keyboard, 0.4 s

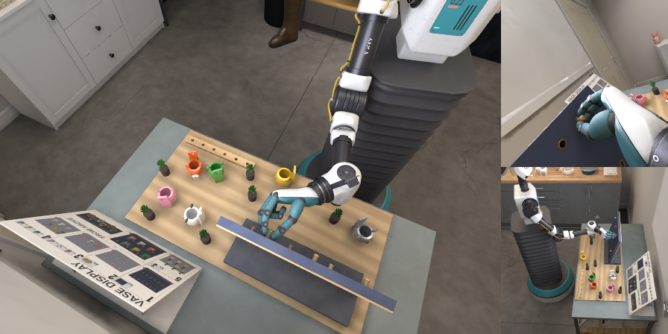R 43 640 204, -47 23 -85, -88 -25 41, 7, tips 15 38 124, 24 62 126, 7 57 125, -10 42 58, -21 40 53. Base. Camera 914, -1 86 50, 100 1 0

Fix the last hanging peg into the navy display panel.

> d3 r8 w21 z18 thumb 0 -8 0 index -1 2 0 middle 0 8 0 ring 0 0 6 little -1 0 4
